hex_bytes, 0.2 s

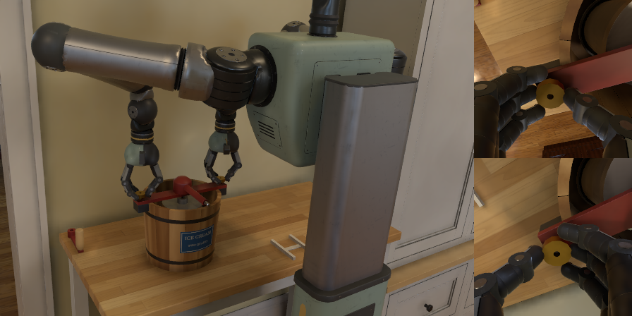R -9 574 1391, -1 100 0, -98 -1 -19, 24, tips 0 -18 144, 23 14 145, 0 23 148, -23 14 145. L -228 575 1247, -2 100 -1, 98 2 18, 23, tips 0 19 145, 23 -14 146, 0 -22 148, -23 -14 146. Base. Camera 806, 2 35 94, 100 -6 0

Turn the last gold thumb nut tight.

80A80880280B803C1FEDF8008008008008008008008008008008008007F37FA7F97F27FDC2FEE6800800800800800800800800800800800800800800800
